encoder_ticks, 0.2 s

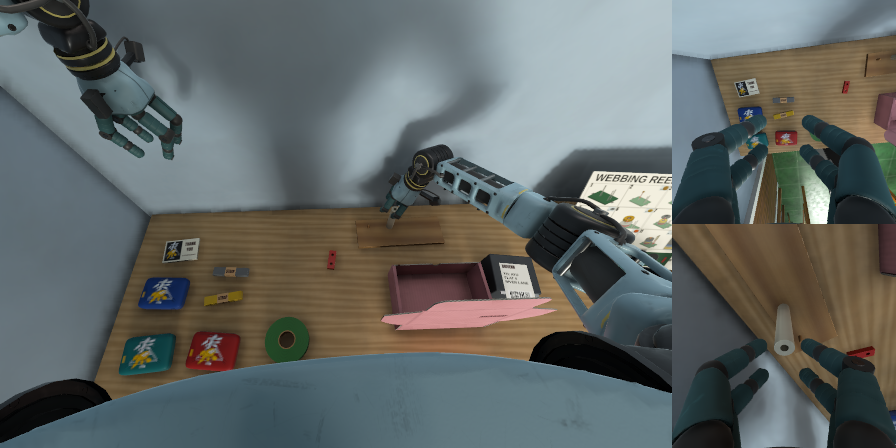R joints 47 33 -67 61 -110 59 53, 553 -210 927, 12 23 -97, -86 51 1, 34, tips 19 -25 131, 19 25 131, -19 25 131, -19 -25 131. L joints 126 50 -125 94 -68 83 -64, 502 274 1261, 0 0 -100, -17 -99 0, 36, tips 18 26 131, 19 -26 131, -19 -26 131, -19 26 131. Torso joints 920. Base. Camera 121 -5 1603, 49 -4 -87, -9 -100 0
2585,2422,1290,2747,792,2725,2649,34,19,-25,131,19,25,131,-19,25,131,-19,-25,131,3485,2614,623,3119,1275,2990,1320,36,18,26,131,19,-26,131,-19,-26,131,-19,26,131,920,0,0,2048

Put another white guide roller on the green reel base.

2579,2403,1284,2718,781,2704,2649,34,19,-25,131,19,25,131,-19,26,132,-19,-25,131,3485,2614,623,3120,1275,2990,1320,36,18,26,131,19,-26,131,-19,-27,131,-19,27,131,920,0,0,2048
